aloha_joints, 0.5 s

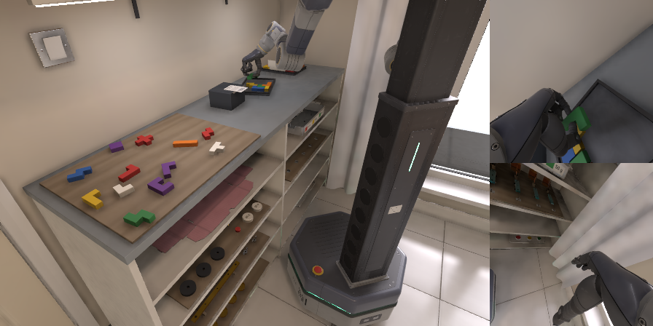R joints -24 17 143 51 25 -59 -136, 220 -331 625, -1 0 -100, 100 1 -1, 96, tips 15 -12 123, 21 106 124, 4 106 125, -13 107 122, -28 104 102. L joints 8 37 -17 58 -27 -84 59, 588 306 919, -15 12 -98, -58 -81 -1, 7, tips 18 -32 106, 18 -61 108, 6 -45 63, -10 -43 56, -22 -42 51. Torso joints 717. Base. Camera -729 612 1327, 81 -16 -56, -22 -98 -4
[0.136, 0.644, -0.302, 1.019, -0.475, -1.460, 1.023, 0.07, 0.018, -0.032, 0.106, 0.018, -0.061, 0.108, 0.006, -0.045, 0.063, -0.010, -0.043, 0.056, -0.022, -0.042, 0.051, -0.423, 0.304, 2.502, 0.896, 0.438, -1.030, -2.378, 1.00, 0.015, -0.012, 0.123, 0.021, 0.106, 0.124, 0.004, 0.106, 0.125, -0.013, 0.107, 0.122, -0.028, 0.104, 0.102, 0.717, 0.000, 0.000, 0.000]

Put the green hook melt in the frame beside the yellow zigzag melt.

[0.043, 0.761, -0.275, 0.789, -0.489, -1.494, 1.241, 0.00, 0.017, -0.039, 0.103, 0.020, -0.052, 0.103, 0.006, -0.044, 0.063, -0.011, -0.044, 0.055, -0.022, -0.042, 0.051, -0.423, 0.303, 2.502, 0.896, 0.438, -1.031, -2.378, 1.00, 0.015, -0.012, 0.123, 0.021, 0.106, 0.124, 0.004, 0.106, 0.125, -0.013, 0.107, 0.122, -0.028, 0.104, 0.102, 0.717, 0.000, 0.000, 0.000]
